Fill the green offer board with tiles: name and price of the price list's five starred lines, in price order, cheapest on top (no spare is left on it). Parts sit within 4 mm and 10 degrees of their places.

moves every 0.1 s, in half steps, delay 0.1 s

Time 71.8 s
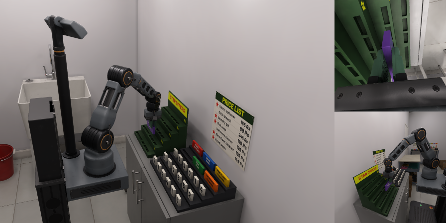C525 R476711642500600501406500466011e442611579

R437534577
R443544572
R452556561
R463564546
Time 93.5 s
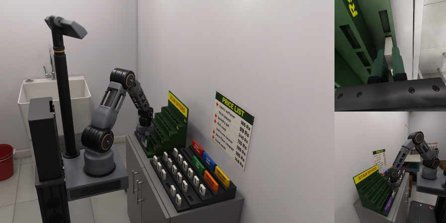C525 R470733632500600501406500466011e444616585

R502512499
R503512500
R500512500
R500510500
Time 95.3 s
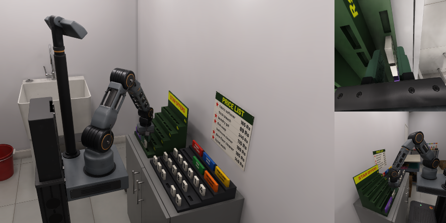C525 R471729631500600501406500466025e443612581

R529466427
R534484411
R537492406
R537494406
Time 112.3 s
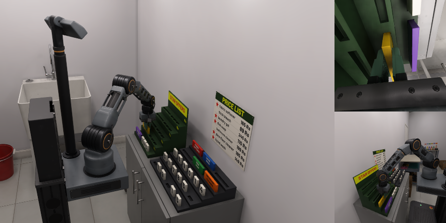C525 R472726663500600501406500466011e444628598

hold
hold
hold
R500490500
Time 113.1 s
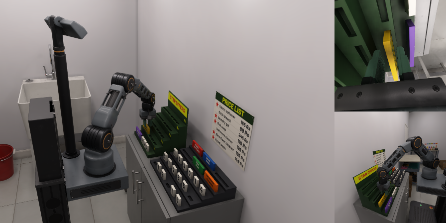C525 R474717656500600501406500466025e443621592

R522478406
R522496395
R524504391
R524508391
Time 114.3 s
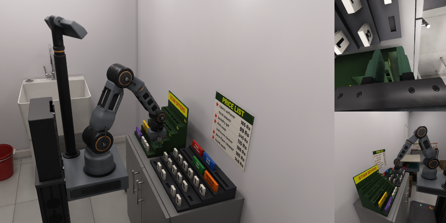C525 R489720589500600501406500466025e445603558

R523538408
R517546432
R511546464
R505534488
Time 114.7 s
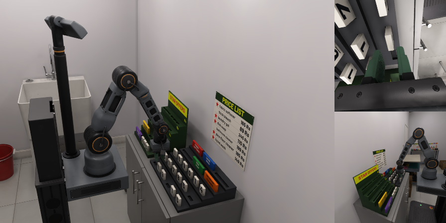C525 R493730574500600501406500466025e453606556

R502516499
hold
R500500500
hold
R500508500
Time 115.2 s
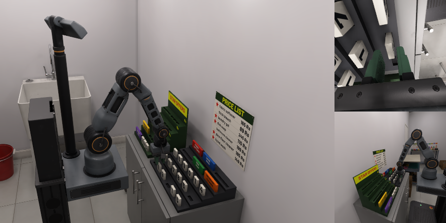C525 R493731574500600501406500466025e454607556

R500520500
R500528500
R500528500
R500520500
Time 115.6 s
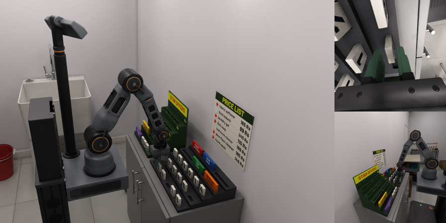C525 R493735574500600501406500466025e458610558

hold
R500502500
R500500500500500500475
hold
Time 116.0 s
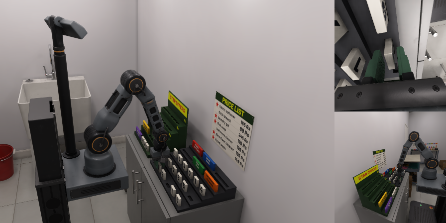C525 R493737574500600501406500466025e459610559

hold
hold
hold
hold
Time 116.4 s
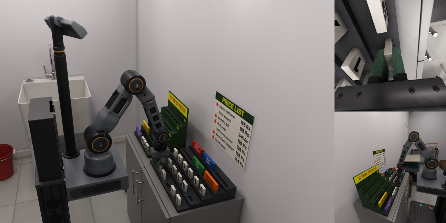C525 R493737574500600501406500466011e459610559

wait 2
R500480500
R498460504
R494446524
R490440549
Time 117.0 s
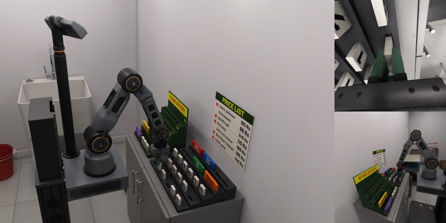C525 R492730576500600501406501466011e453606557

R487450576
R483462592
R481474599
R479480604
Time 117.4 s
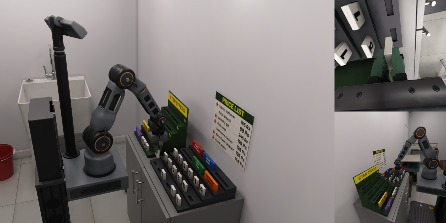C525 R488720598500600500406500466011e446604562

R479484604
R481484605
R481482602
R481482602
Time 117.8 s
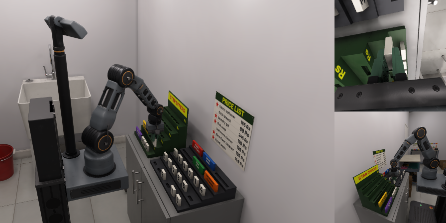C525 R484717617500600500406500466011e444607570

R481484602
R481490602
R482506598
R485522585
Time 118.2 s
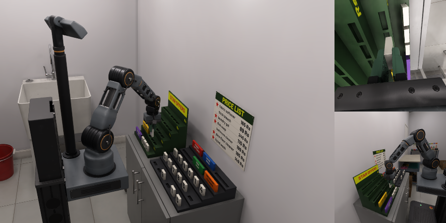C525 R479715639500600500406500466011e444613581

R491532553
R497534521
R500524503
R500508500
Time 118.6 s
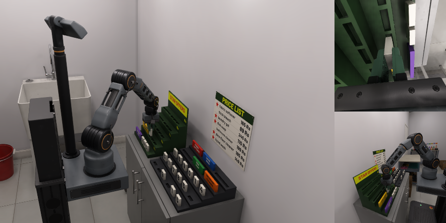C525 R478721647500600501406500466011e445618588

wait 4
R502500499
hold
hold
hold
R500502500
R500506500
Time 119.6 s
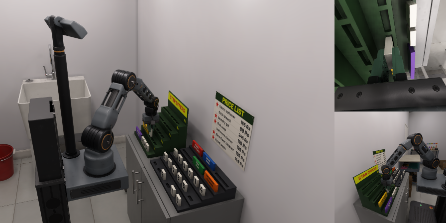C525 R478722647500600501406500466011e445618588

R500508500
R500510500
R500512500
R500512500
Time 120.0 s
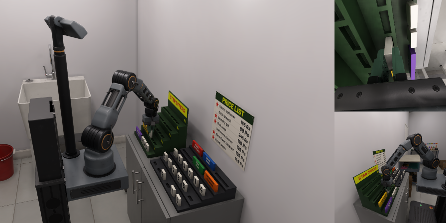C525 R478724647500600501406500466011e446619589

R500510500
R500510500
R500508500
R500504500
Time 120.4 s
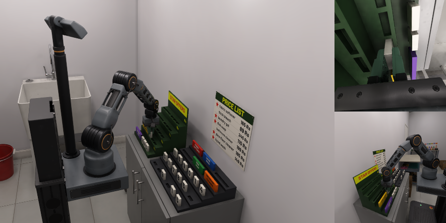C525 R478726647500600501406500466011e446620590

hold
hold
R502502499500500500514
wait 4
R500500500
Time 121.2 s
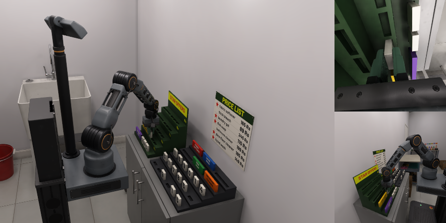C525 R478726647500600501406500466022e447621590

hold
hold
R500490500
R500472500
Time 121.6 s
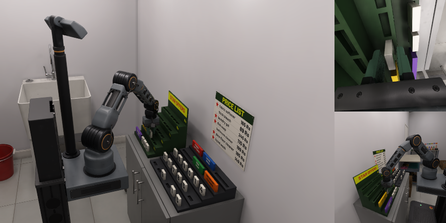C525 R478725647500600501406500466025e446620589

R507458486
R515452463
R524458436
R532472416
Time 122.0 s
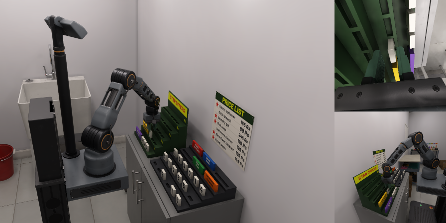C525 R481716639500600501406500466025e445614582

R537488406
R539496405
R539502405
R539504405
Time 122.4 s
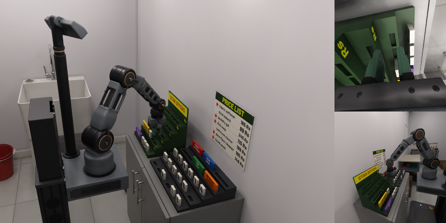C525 R490715618500600501406500466025e447608571

R539504405
R539504405
R537504403
R539504405
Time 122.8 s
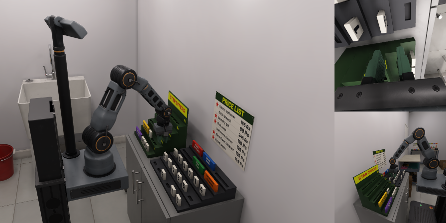C525 R499715597500600501406500466025e449606562

R539504405
R540504403
R540504403
R539504405
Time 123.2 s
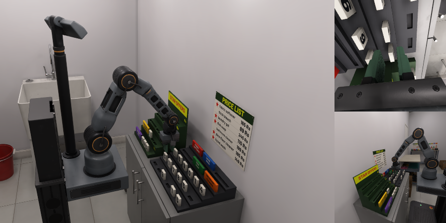C525 R507716576500600501406500466025e452605554

R539506405
R540510406
R538522410
R536536417
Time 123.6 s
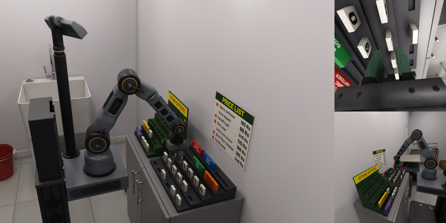C525 R517720554500600501406500466025e458607546

R525542438
R515542468
R506532489
hold
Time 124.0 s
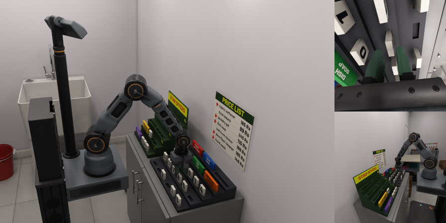C525 R520727547500600501406500466025e465612543

hold
hold
hold
R500514500
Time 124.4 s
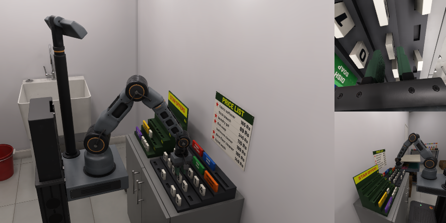C525 R520727547500600501406500466025e465612543

R498528501
R500532500
R500526500
R500514500
